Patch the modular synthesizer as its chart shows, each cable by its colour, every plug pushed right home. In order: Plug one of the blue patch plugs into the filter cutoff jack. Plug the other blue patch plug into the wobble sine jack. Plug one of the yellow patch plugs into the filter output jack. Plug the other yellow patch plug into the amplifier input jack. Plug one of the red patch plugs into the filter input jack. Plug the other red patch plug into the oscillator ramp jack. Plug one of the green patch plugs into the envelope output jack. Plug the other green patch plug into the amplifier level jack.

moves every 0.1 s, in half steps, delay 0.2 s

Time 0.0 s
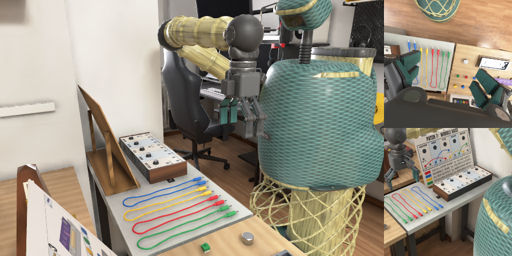C518 R527551416500600500535500406112e478493526

hold
B496500498
B485500491
B472500483
B459501475
B450502468
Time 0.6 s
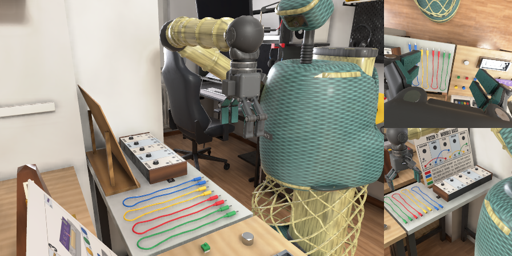C518 R527552417500600500534500406112e481493529

B444502466
R500500502 B441502467
B443502467
B449501470
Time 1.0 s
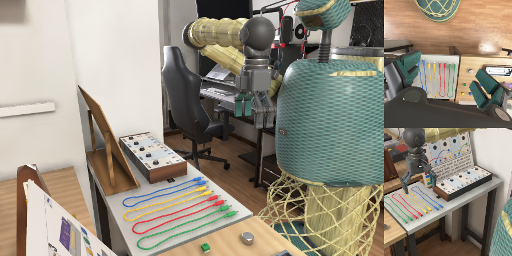C518 R540552435500600500524500403112e502493548

B457501475
B469501481
R497500497 B483500491
hold
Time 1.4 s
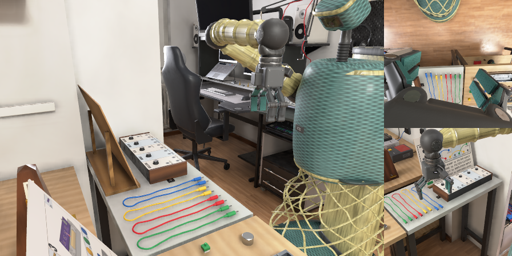C518 R552551448500600500517500401112e525493565

hold
R500500500
hold
hold
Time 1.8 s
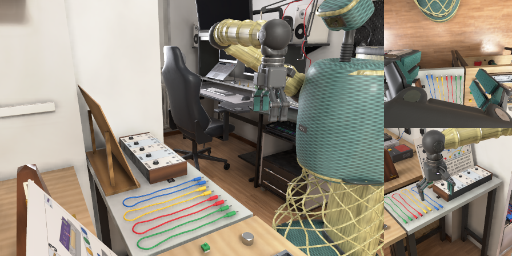C518 R554552449500600500515500401112e530493568

hold
hold
hold
hold
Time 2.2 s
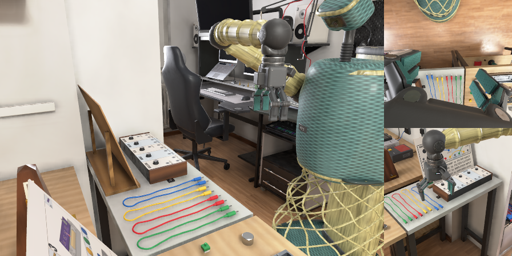C518 R555551450500600500515500401112e530493568

hold
R500500500500502500500
R496500501500506500500
R492502500500510500500
R489504498500514500500e496506501
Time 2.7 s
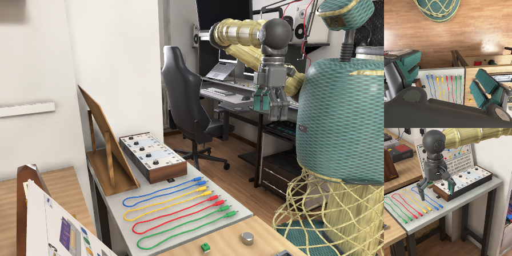C518 R555551450500600500514500401112e530493568

R487506499500520500500e494510501
R484506500500524500500e495508503
R480508501500530500500e495506505
R475508500498534500500e495508505
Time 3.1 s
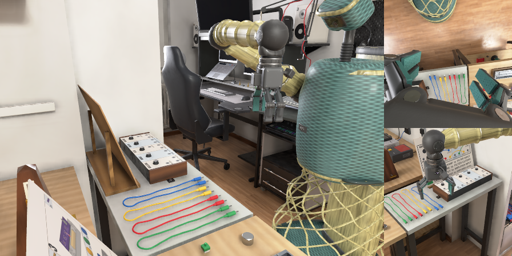C518 R552552449500600500503500400112e530494568

R471510499498538500500e493510506
R469512501500542498500e493510506
R467514502500546498500e493510506
R466516502500548500500e493512506
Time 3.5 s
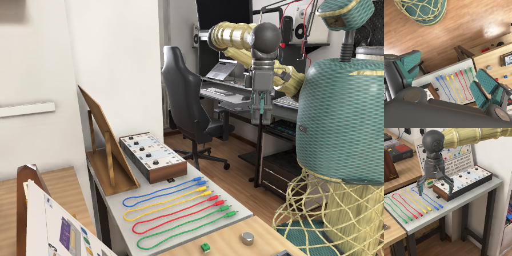C518 R548554449500600499482499402112e528496569

R462516503500550500500e491512506
R462518503500554500500e492512508
R460518503500556500500e492512508
R458518506500558500500e492514508
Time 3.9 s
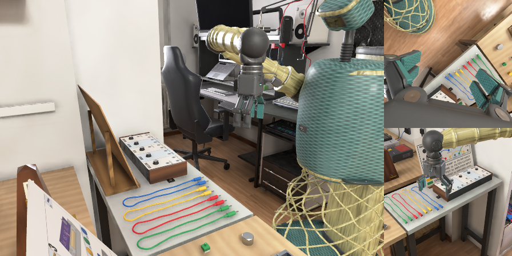C518 R539558450501600499444500417112e527498570

R456520506500560500500e492514510
R457522508500560500500e492516508
R457522508500560500500e492516508
R457522508500560500500e492514508
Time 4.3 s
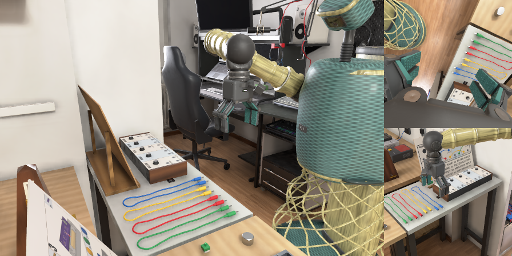C518 R530562451501600499414500450112e525501572

R457522508500560500500e492514508
R457524510500560500500e492514508
R459524510500558500500e492514508
R460522512502556500500e494514508
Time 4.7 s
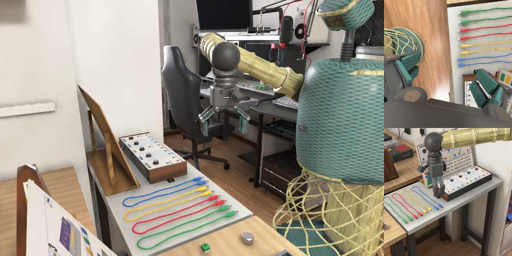C518 R520567453501600499400501494112e523505574

R462522513502554500500e494514508
R464522513500552502500e494512508
R466520512500548502500e494510508
R468520512500546500500e493514506
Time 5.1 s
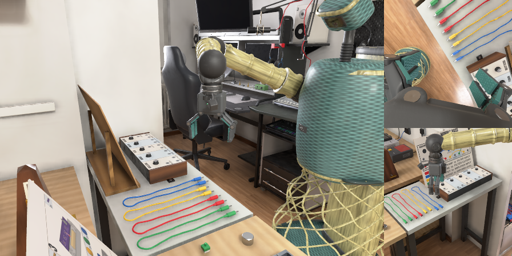C518 R511572455501600499407502537112e521508575

R470518511500542500500e495512505
R474516510502538501500e497508503
R477514508502534501500e497508503
R481512507500528500500e497506503
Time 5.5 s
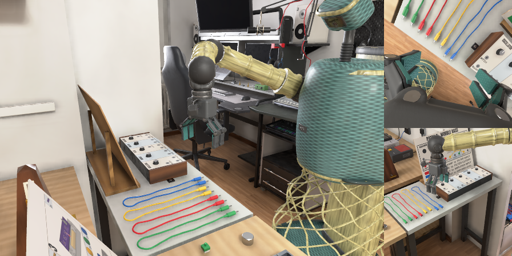C518 R504577458501600499426501567112e520511577

R483512508500524500500e497506505
R487508507500520502500e499504504
R491506504500514502500e499504502
R494504501500510500500
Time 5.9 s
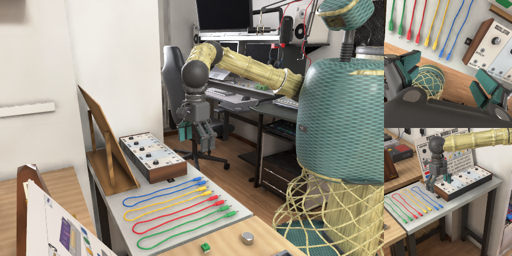C518 R499579459501600500442501581112e519512578

R496502501500506500500
hold
hold
hold
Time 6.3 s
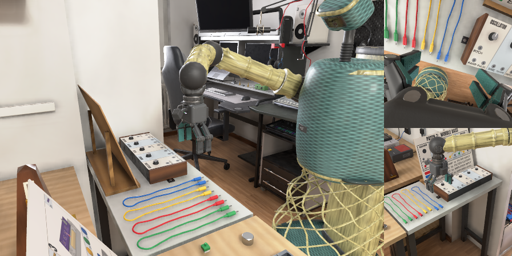C518 R498581460500600500450500587112e519513578

hold
R500504500500500500460
R501510498500500500460
R501518496500500500460
R501524496500500500460
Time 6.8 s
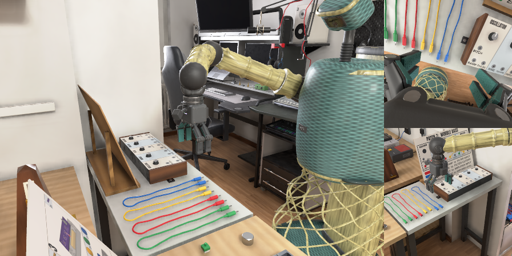C518 R497581460500600500451500587112e519513578

R501526496500500500460
R501528494500498500465
R501530494
R501530494
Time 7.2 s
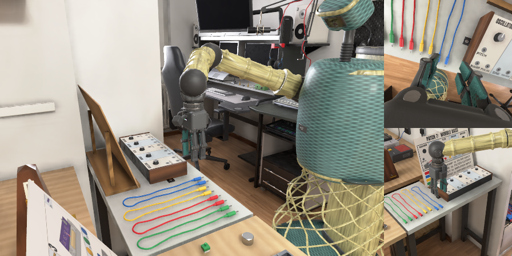C518 R497586459500600500451500587036e518515577

R499530496
R499532496
R501536496
R501538498
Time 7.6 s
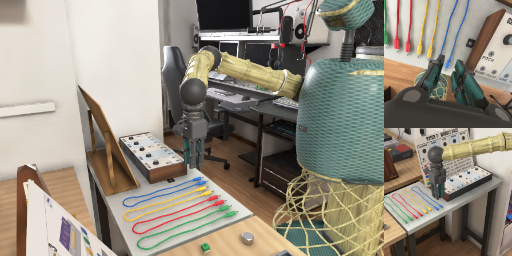C518 R497593458500600500450500587026e517518576

R500530500
R500520500
R500510500
hold
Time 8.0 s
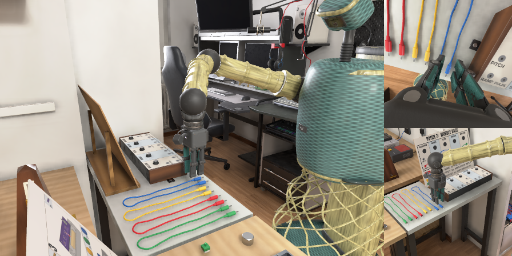C518 R497600457500600500450500587026e516522575

hold
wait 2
R499512504500502500494
R498524507
R498530507500502500500
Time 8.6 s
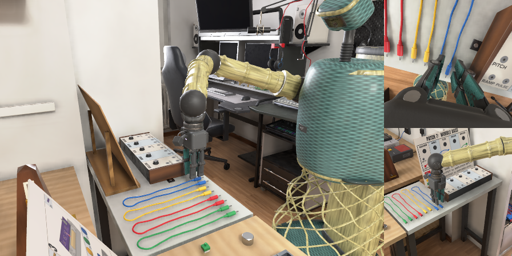C518 R497601457500600500450500587026e516523575

R497528505
R499522504
R500516502
hold
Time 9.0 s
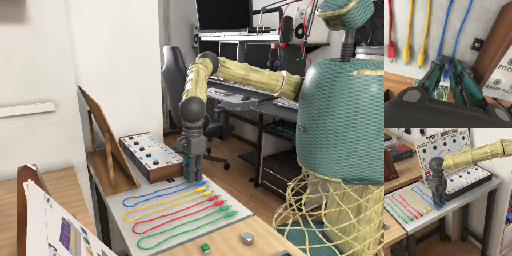C518 R497606459500600500451500587020e515525575

hold
R500504500500500500480
hold
hold
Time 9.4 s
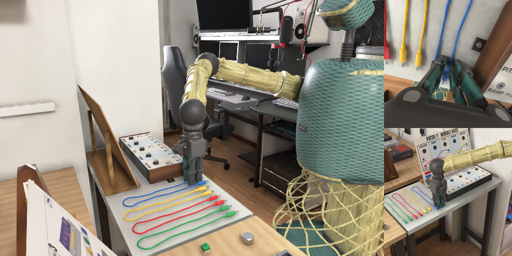C518 R497609459500600500451500587019e515526575

hold
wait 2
R500490500
R500476500
R495458505498500507500
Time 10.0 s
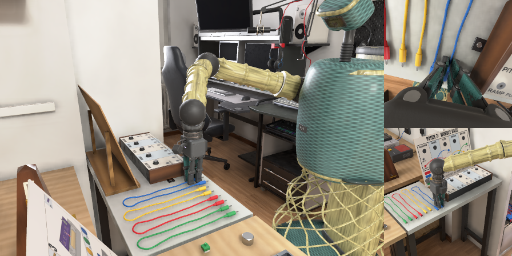C518 R497609459500600500451500587010e515526576

R489446515493500514500
R482446527487500522500
R475452535484500527500e510464569
R472454538483500531500e513464573
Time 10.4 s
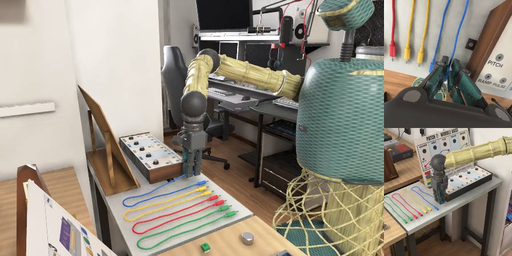C518 R495601461495600497451500587010e516520579

R472456538483500533500e515464572
R472460540483500533500
R467468543483500533500
R464480548481500533500
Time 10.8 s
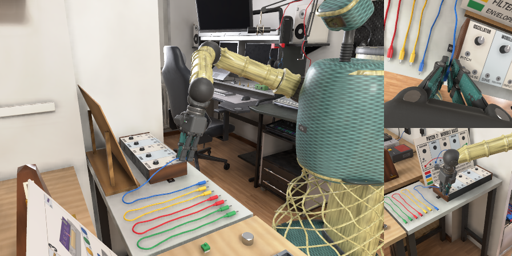C518 R490592467476596486451500587010e519512595

R463490550481500533500
R463494552483500531500
R463494552483500531500
R465494552483500533500e508532576
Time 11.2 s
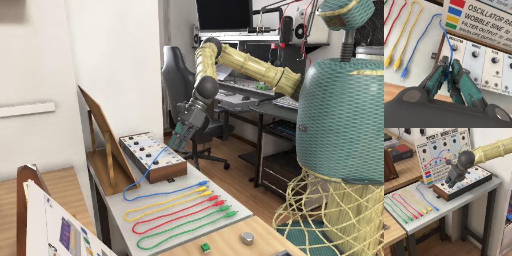C518 R482586479450582472451500587010e522509611

R464496554481500533500
R464496554481500533500
R464494554482500535500
R463494552484500535500
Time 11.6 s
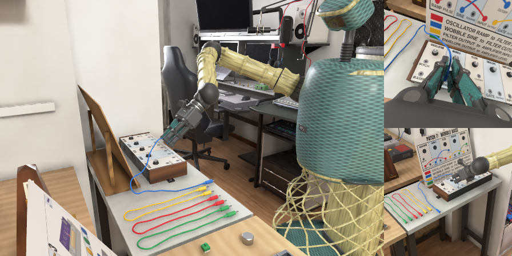C518 R474585490433564462451500587010e524515627

R463496552483500533500
R463496552481500533500
R465496550481500533500
R464500539481500533500
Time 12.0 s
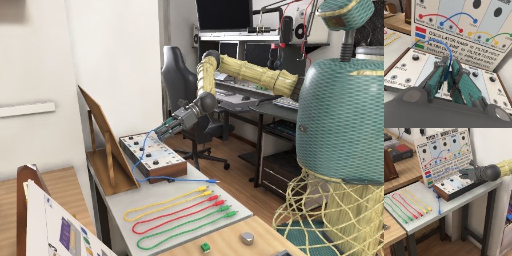C518 R465583502420540455451500587010e526528642

R467506526481500533500
R474514510485500530500
R481520498487500524500
R488520493493500514500
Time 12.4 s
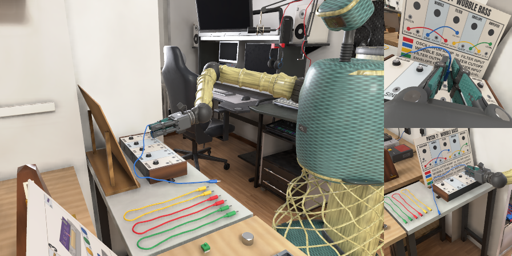C518 R458583510414513451451500587010e528545653

R491516496498502507500
R496510499
hold
hold
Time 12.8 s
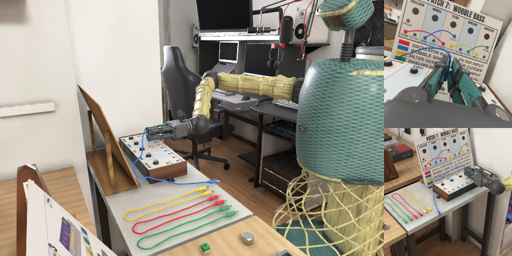C518 R455587510413500451451499587010e527555652

hold
hold
hold
hold
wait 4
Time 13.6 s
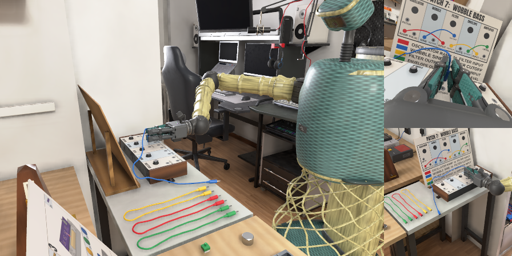C518 R455587510413500451451500587010e527555652

hold
hold
R502500501499500502500
R505502503498500507500
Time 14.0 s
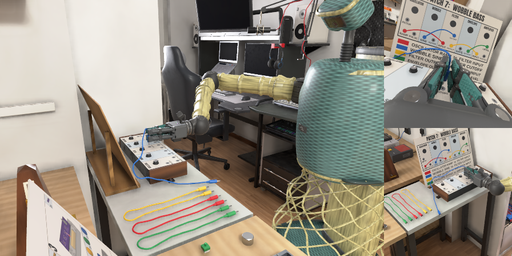C518 R455587510413500451451500587010e526555652

R505506505498500507500
R505510505498500507500
R502510501
R500508500
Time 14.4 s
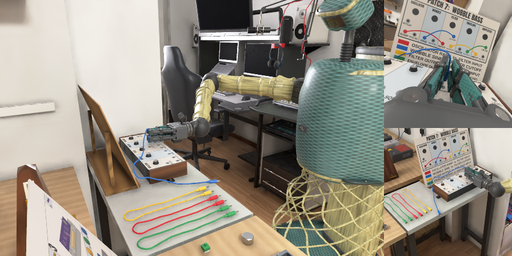C518 R456588511413496451451499587010e527558653

R500508500
R502508500
hold
hold
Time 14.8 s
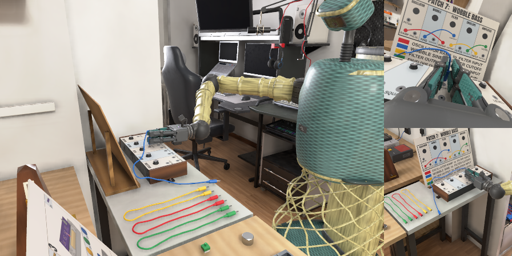C518 R456590511413495451451499587010e527560653

hold
hold
R502504500
R502510500
R502516500
